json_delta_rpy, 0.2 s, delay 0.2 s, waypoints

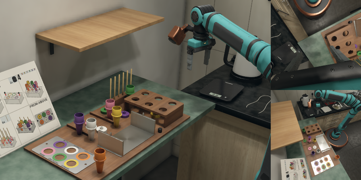R 535 -42 1136, 0 -1 -100, -5 100 -1, 93. Camera -778 1282 1885, 72 -54 -43, -58 -81 4

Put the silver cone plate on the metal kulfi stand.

{"arm": {"position": {"x": -8.8, "y": 141.9, "z": 0.0}, "rotation": {"roll": 0.5, "pitch": 0.0, "yaw": 2.6}, "grip": 0.78}}
